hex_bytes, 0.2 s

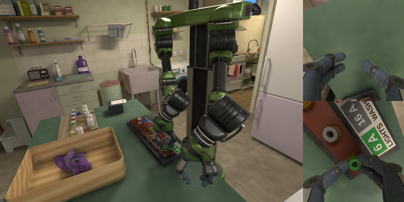R 28 470 594, 3 100 2, 100 -3 -3, 15, tips 0 -16 145, 12 16 147, -12 16 146. L 106 416 356, 0 100 0, -100 0 2, 30, tips 0 24 145, 12 -23 147, -12 -23 147. Base. Camera 529, -3 38 93, 100 7 0

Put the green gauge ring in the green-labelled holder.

800800800800800800FFD800800800800800800800800800800800800800800800C30800800800800800800800800800800800800
